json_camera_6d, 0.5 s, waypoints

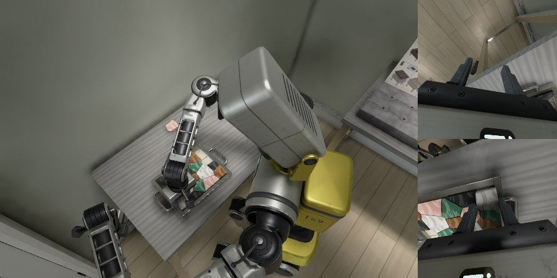R -100 219 960, 0 58 82, -73 56 -40, 44. L -287 325 852, 0 58 81, 3 -81 58, 59. Base. Camera 1766, 0 -58 -82
{"right": {"position": [-0.100, 0.219, 0.960], "rotation": [0.683, 0.597, -0.422, -0.731, 0.556, -0.396], "gripper": 0.044}, "left": {"position": [-0.287, 0.325, 0.852], "rotation": [-1.000, -0.023, 0.019, 0.030, -0.814, 0.580], "gripper": 0.059}, "base": [0.000, 0.000, 0.000]}

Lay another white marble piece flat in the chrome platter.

{"right": {"position": [-0.100, 0.227, 0.975], "rotation": [0.682, 0.597, -0.422, -0.731, 0.556, -0.396], "gripper": 0.035}, "left": {"position": [-0.287, 0.325, 0.852], "rotation": [-1.000, -0.023, 0.019, 0.030, -0.814, 0.580], "gripper": 0.059}, "base": [0.000, 0.000, 0.000]}
